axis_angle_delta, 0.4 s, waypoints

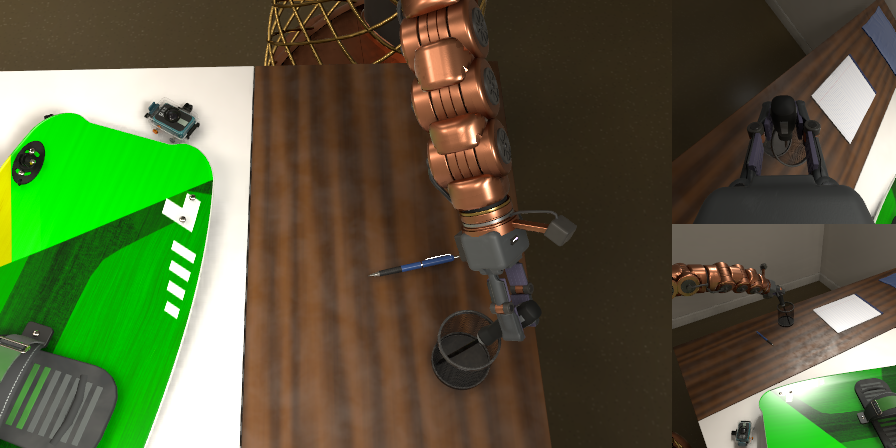R 556 757 149, 29 71 -64, 90 2 43, 26. Camera 954 839 1082, -32 -33 -89, -70 72 -1

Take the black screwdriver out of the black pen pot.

position: 0.3 0.0 1.7; rotation: 0.13 0.99 0.04 3.6; gripper: 0.1
